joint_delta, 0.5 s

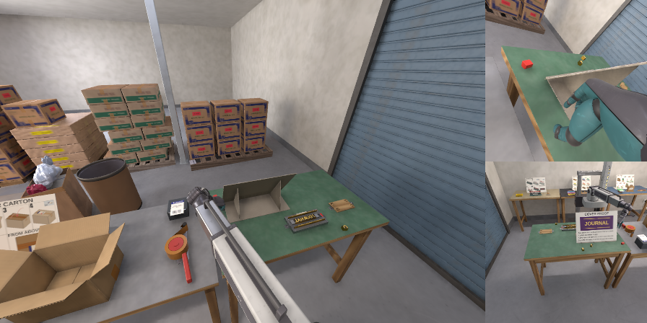R joints -19 89 140 -36 -81 82, 711 113 71, 3 2 -100, 50 -86 0, 20, tips 15 21 122, 15 74 123, 6 37 87, -9 31 78, -18 32 70. Torso joints 582. Base. Camera 41 147 786, 83 -23 -51, -27 -96 0

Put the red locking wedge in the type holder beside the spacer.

R512495613486523643499t500500500i500500500m500500500r500500500l501500500 B500500500
